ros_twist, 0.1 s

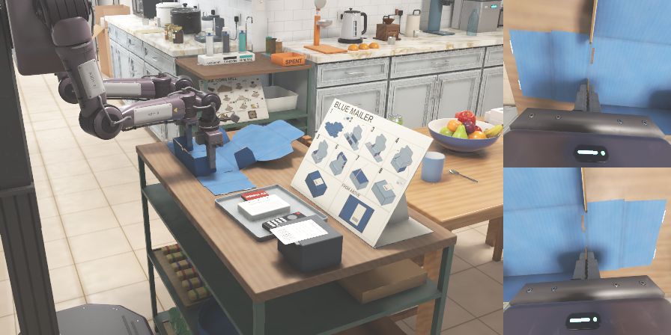R 479 -102 902, 3 0 -100, -1 -100 0, 3. L 480 124 903, 4 0 -100, 0 -100 0, 3. Base. Camera -99 -1612 1545, 40 84 -38, 90 -43 -1

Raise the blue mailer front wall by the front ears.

right_twist: {linear: {x: 0.000, y: 0.000, z: 0.000}, angular: {x: 0.00, y: 0.00, z: 0.00}}
right_gripper: {position: 0.016}
left_twist: {linear: {x: 0.000, y: 0.000, z: 0.000}, angular: {x: 0.00, y: 0.00, z: 0.00}}
left_gripper: {position: 0.000}
cmd_vel: {linear: {x: 0.000, y: 0.000}, angular: {z: 0.00}}
